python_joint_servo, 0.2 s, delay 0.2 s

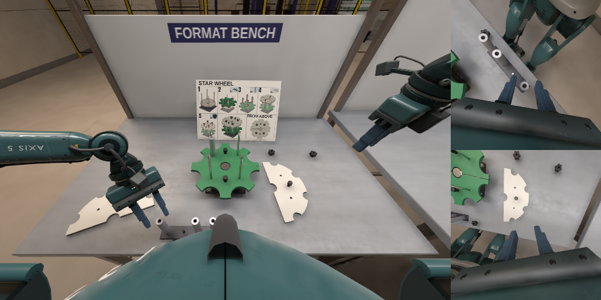R joints 113 78 -90 120 -77 100 19, 371 -331 306, 12 6 -99, 42 -91 0, 35. L joints 108 61 -125 127 -63 66 -90, 267 182 141, -39 -31 -87, -61 79 -1, 38. Torso joints 414. Base. Head 0 45. Camera 110 0 544, 71 0 -71, 0 -100 0
right.servo_j([1.971, 1.356, -1.577, 2.086, -1.340, 1.738, 0.324])
right.gripper.move(0.035)
left.servo_j([1.880, 1.063, -2.181, 2.224, -1.096, 1.149, -1.572])
left.gripper.move(0.038)
torso.move(0.414)
base.move(0.000, 0.000, 0.000)
head.move(0.000, 0.785)

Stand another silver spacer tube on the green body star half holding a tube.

right.servo_j([1.971, 1.357, -1.577, 2.086, -1.339, 1.739, 0.323])
left.servo_j([1.739, 1.038, -2.170, 2.178, -1.196, 1.094, -1.588])
head.move(-0.001, 0.782)
